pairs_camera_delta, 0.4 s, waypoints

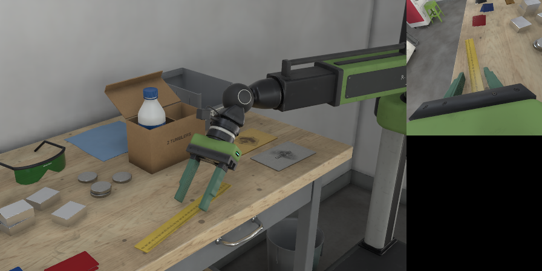R -24 141 1068, -41 88 -25, -82 -23 52, 54. Camera 593, 0 -91 -41

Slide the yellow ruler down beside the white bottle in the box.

position x=-1 y=+11 z=+5 rotation rx=-0.1 ry=+0.0 rz=+0.0
